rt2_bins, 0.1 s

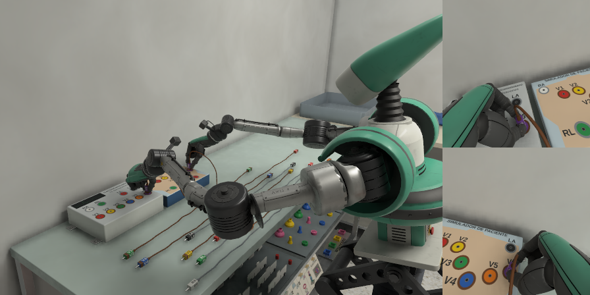R 756 -36 867, 8 37 -92, 99 -17 2, 0, tips 17 38 123, 16 59 125, 7 45 63, -10 43 56, -22 42 51. L 721 234 881, 18 -36 -92, -97 -19 -12, 0, tips 17 -36 124, 16 -57 126, 7 -45 63, -10 -43 56, -22 -42 51. Base. Camera -107 979 1419, 54 -77 -34, -81 -58 2

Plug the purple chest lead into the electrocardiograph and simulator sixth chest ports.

0 128 128 132 128 128 128 255 127 125 130 127 131 130 128 128 128 128 128 128 128 128 128 128 128 132 128 128 128 255 127 131 130 127 126 130 128 128 128 128 128 128 128 128 128 128 128 128
